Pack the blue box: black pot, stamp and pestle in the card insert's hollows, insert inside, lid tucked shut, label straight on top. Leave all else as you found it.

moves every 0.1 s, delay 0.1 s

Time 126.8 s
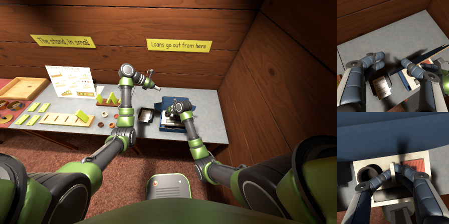C556 R511687373511593536599494486002t500490645i512509646m488510647e547655270 L478640397537579549580500440035t500527645i512474647m488474647e444636303 E497556

R501521498500500501500
R501526498
R501528498
R500529498
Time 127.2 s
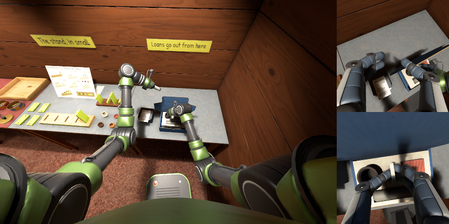C556 R511694373510593536599495486002t500490645i512509646m488510647e548656268 L478640397537579549580500440035t500527645i512474647m488474647e444636303 E497556

R500528498
R500523499t500521489i500481491m500479489
R500517499
R500512499
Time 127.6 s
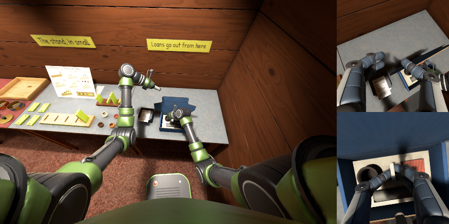C556 R511705372510593536599495486002t500490645i512509646m488510647e548656267 L478640397537579549580500440035t500527645i512474647m488474647e444636303 E497556

R500508499
R500504499
R500500499
hold
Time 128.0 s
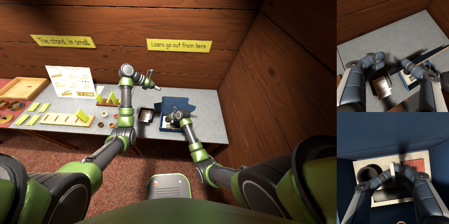C556 R511709373510593536599495486002t500490645i512509646m488510647e548656267 L478640397537579549580500440035t500527645i512474647m488474647e444636303 E497556

hold
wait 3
R500499499t500511495i500490496m500489495 L510500493505506498500t500499500i500502500m500502500
Rt500501500i500499500m500499500 L520501488511512496500t500493499i500506499m500506499
R500495499t500498500i500501500m500501500 L532502482518518494500t500498500i500502500m500502500
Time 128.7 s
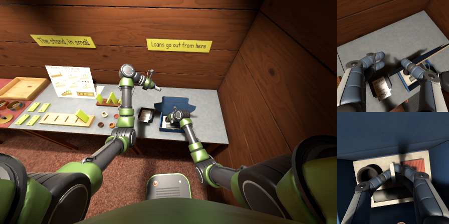C556 R511709373510593536599495486003t500490645i512509647m488510647e548656267 L480640396540577550578501437034t500526645i512475647m488475647e444636303 E497556

R500491498t500497500i500503500m500503500 L539503479522522493500t500492498i500507498m500507498
R501486498501500500500t500497499i500504499m500504499 L543506478524525492500t500502501i500498501m500498501
R502482497502499500500t500495499i500506499m500506499 L544509479524526492500
R505480494504497501500t500496500i500505500 L540511483522524492500
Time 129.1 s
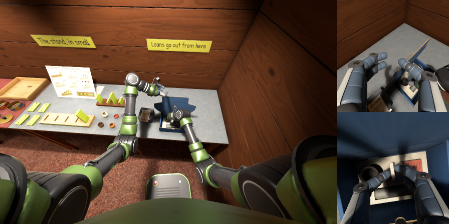C556 R511706373510593537599495486009t500486645i512512646m488513647e548656267 L495642389560558555558515420026t500522645i512479646m488479646e446642295 E497556

R509478491507495501500t500497501m500503500 L533512487519520494500i500498500m500498500
R515476486512492502500 L521508491512512496500t500501500
R521474481516489502500
R522476480517488502500
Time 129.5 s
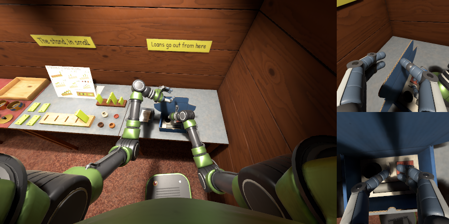C556 R515698369505588547600498493017t500483645i512516647m488517647e550657260 L506645385575542550542528414032t500525646i512476647m488476647e448645291 E497556

R519481482515489501500
R512488489510493501500
hold
hold
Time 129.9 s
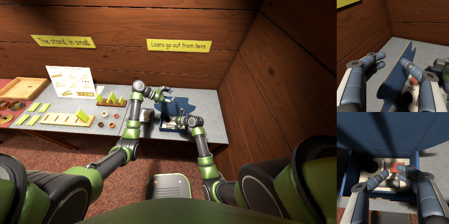C556 R521691365497579561600500505017t500483645i512516647m488517647e554658247 L506645385576542550542529414032t500525646i512476647m488476647e448645291 E497556

hold
hold
R500499498
hold
